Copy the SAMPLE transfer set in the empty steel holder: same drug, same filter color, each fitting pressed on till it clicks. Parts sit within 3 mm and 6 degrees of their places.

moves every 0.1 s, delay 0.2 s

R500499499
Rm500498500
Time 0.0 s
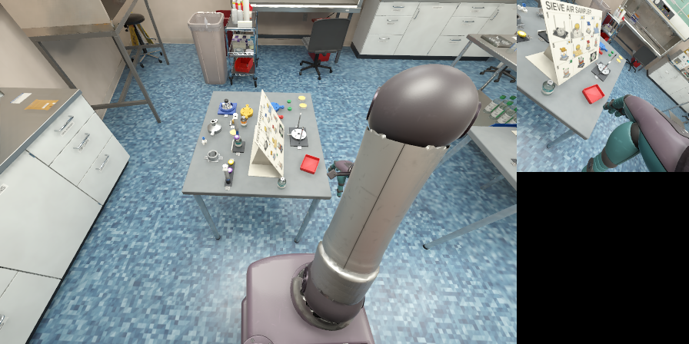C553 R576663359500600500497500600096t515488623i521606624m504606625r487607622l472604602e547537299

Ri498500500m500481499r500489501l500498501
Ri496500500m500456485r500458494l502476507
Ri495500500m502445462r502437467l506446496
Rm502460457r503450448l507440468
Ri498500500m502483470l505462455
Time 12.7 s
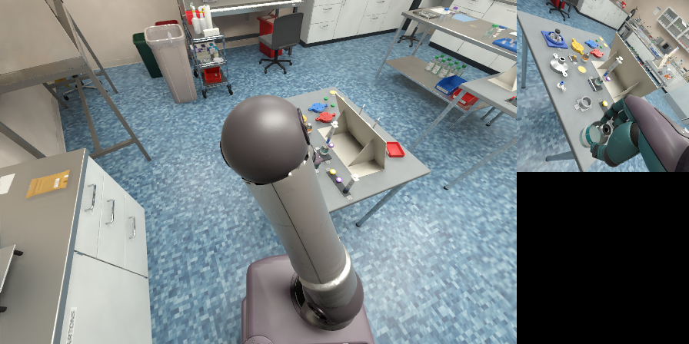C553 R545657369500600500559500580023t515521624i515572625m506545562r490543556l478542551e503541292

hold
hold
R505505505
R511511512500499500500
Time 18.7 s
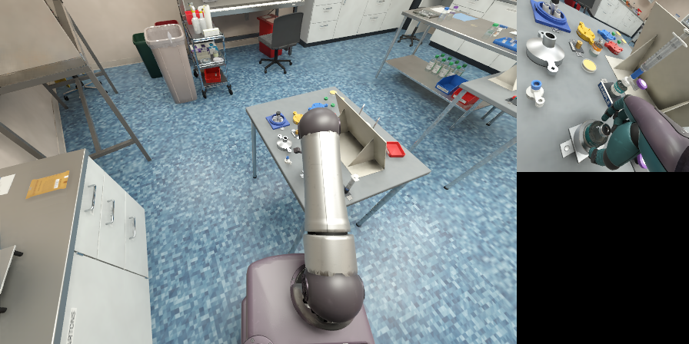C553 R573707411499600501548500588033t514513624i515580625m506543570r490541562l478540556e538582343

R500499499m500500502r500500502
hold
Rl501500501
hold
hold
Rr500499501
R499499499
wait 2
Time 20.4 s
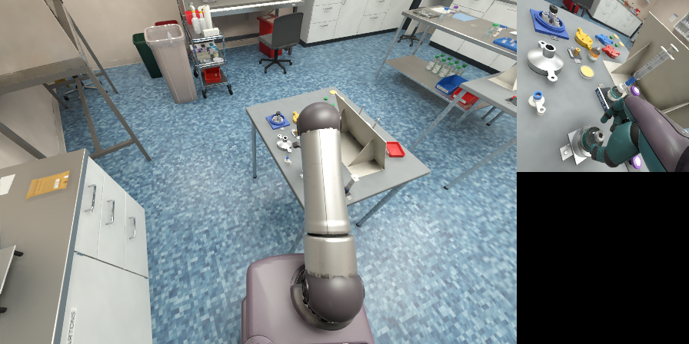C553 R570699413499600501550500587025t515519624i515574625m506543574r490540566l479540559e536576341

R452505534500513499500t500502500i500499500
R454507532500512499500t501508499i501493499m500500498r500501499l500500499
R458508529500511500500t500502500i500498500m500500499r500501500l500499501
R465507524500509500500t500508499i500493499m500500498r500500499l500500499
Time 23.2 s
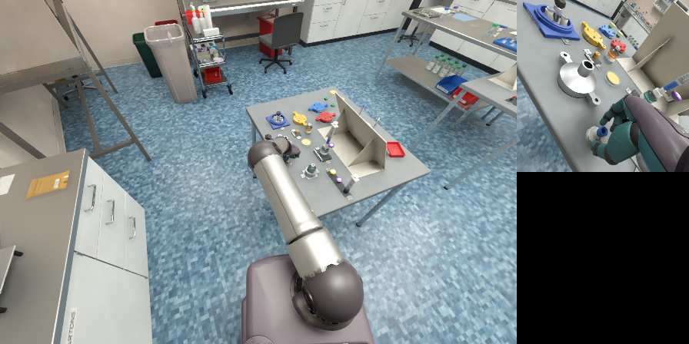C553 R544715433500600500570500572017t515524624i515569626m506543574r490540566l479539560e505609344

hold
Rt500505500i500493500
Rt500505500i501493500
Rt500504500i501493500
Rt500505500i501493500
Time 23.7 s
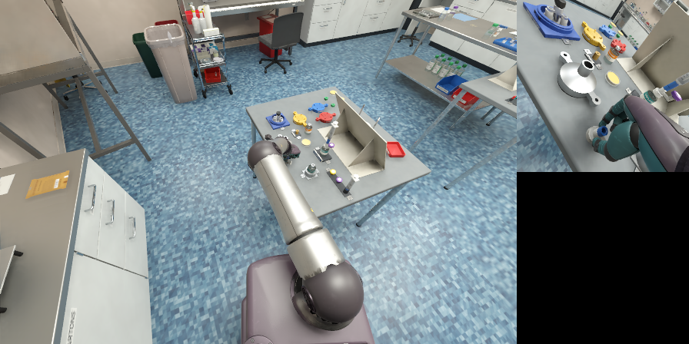C553 R544715433500600500570500572008t515530624i515563626m506543574r490540566l479539560e505609344

Rt500502499i500496499
Rt501506498i501492497m500500499r500500499l500500499
Rt501511496i502489495m500500497r500500497l501500497
Rt501513496i502489496
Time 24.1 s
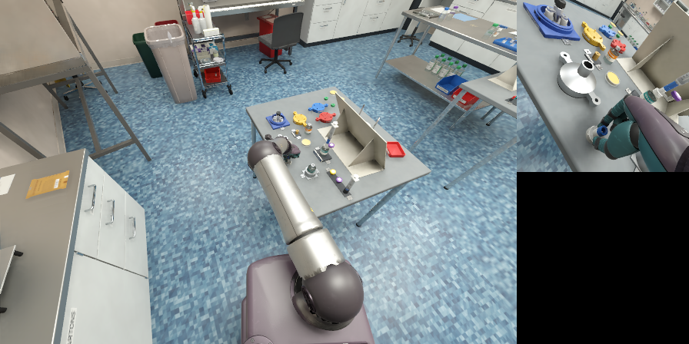C553 R544715433500600500570500572005t515531625i516559626m506543574r490540566l479539560e505609344

Ri502488496m500500497r500500497l501501497
Rm500500497r500500497l501500498
Rm500500497r500500497l500500498
Rm500500497r500500497l500500498
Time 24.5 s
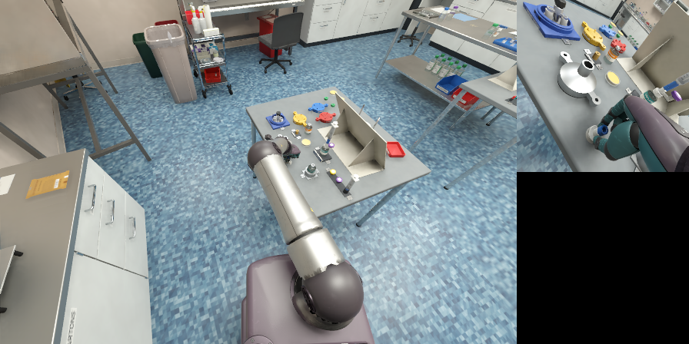C553 R544715433500600500570500572003t515533624i516558626m506543571r490540562l479540556e505609344

hold
Rm500500497r500501497l500501498
hold
R501494499m500500497l500501498
R502486498r499501498
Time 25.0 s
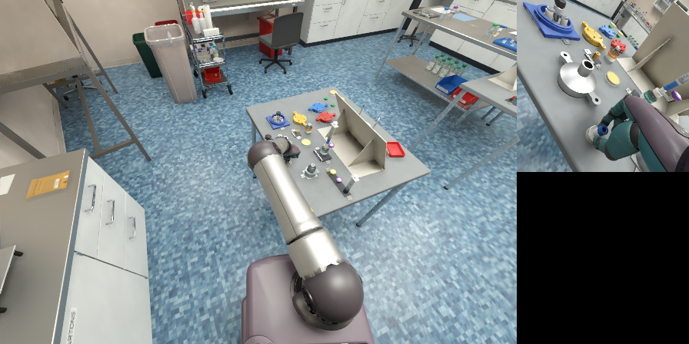C553 R544715433500600500570500572003t515533624i516558626m506544567r491540559l479540553e505609344

R506477495
R515471488500501500500m500501498r499501499l500501499
R525466481500502500500
R535465474500503500500
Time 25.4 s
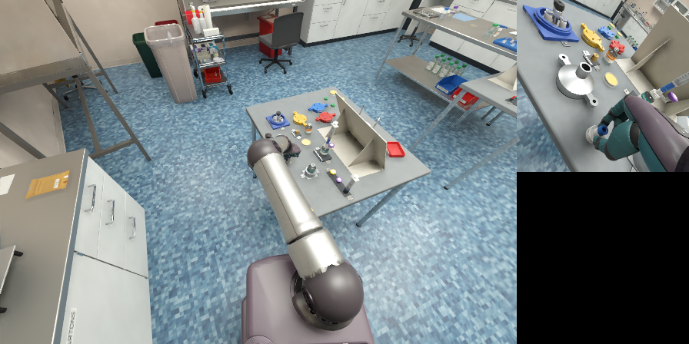C553 R544712432500600500570500572003t515533624i516558626m506544564r490542556l478541551e505606343

R542465469500504501500
R546466465500504501500
R547468464500504500500
R545472465500503500500
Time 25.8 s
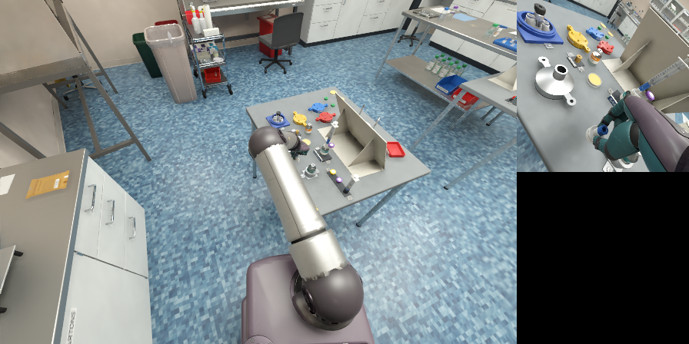C553 R554701425500600500572500570004t515533624i516558626m507545563r490542556l478542551e508592341

R539479470500503500500
R531489477
R520496485500502500500
R511499491
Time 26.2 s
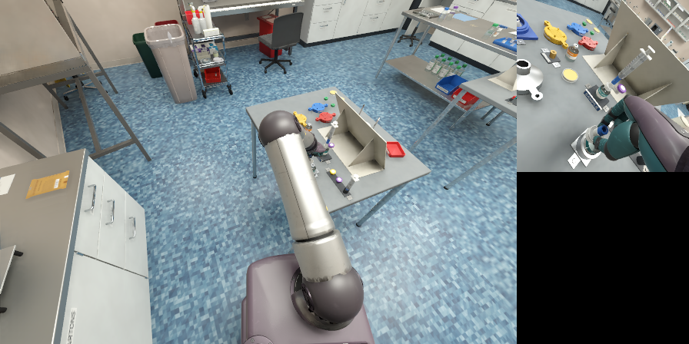C553 R568691414500600501575500567004t515533624i516558626m507545563r490542556l478542551e514579339

hold
hold
hold
hold
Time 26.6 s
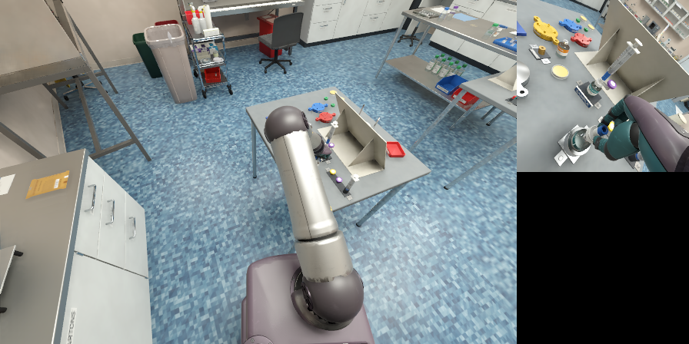C553 R573690411500600501576500565004t515533624i516558626m507545563r490542556l478542551e517577338

hold
hold
hold
R500500499
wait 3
R501500499
R501502499500499499500
R500504499500499498500
R500506499501499497500
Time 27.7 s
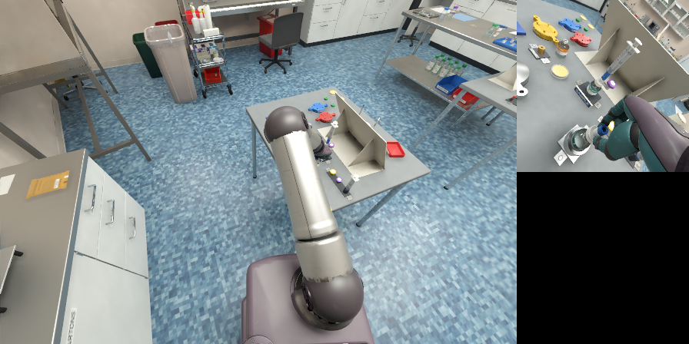C553 R573691410500600501576500565004t515533624i516558626m507545563r490542556l478542551e517577338

R500506499501499497500
R500507499501498497500
R500507499501498497500
R500507499
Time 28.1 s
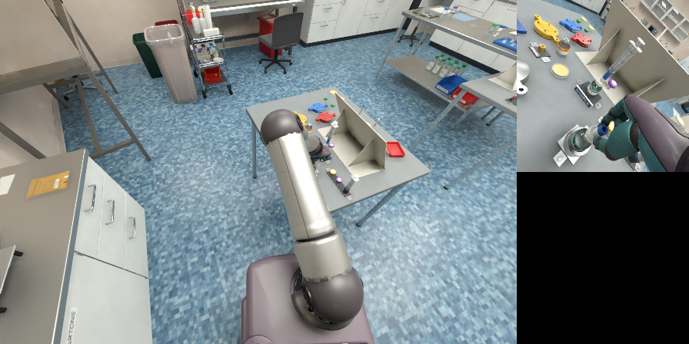C553 R573693411503600501575497566004t515533624i516558626m507545563r490542556l478542551e515580339

R500507499
R500507499
R501507499
R501507499
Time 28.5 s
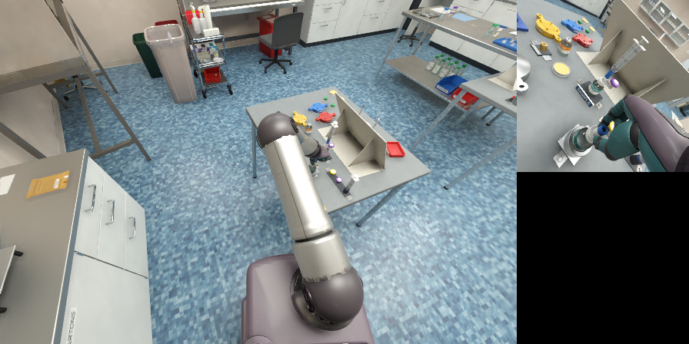C553 R573695411505600502574495568004t515533624i516558626m507545563r490542556l478542551e512583340

R501507499
R501506498
R500504498
R501499499
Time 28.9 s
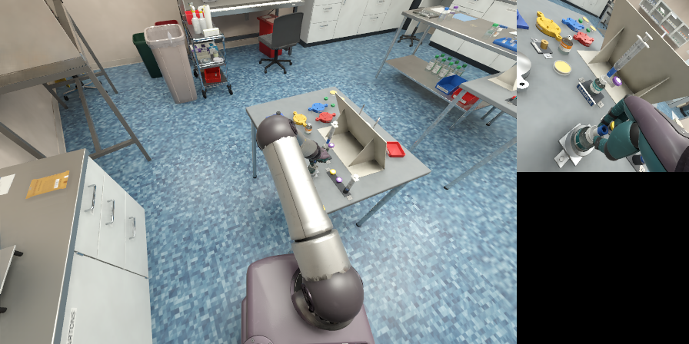C553 R573698411505600502574495568004t515533624i516558626m507545563r490542556l478542551e512585340

R501499499t502511497r500501500
hold
hold
hold
hold
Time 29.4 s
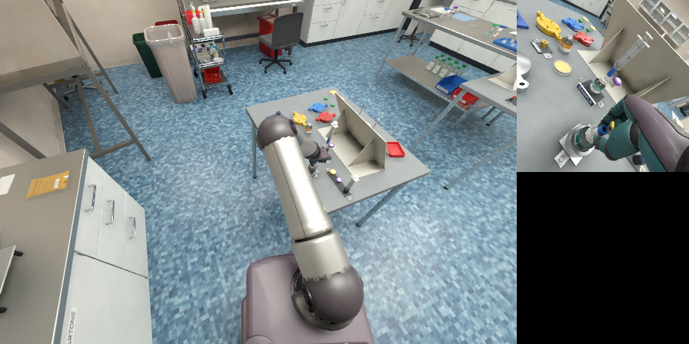C553 R573698411505600502574495568004t515533624i516558626m507545563r490543556l478542551e512585341

R500501499
R500502499t502512497i502486495
R500505499
R500507499
R500510498
R500512498
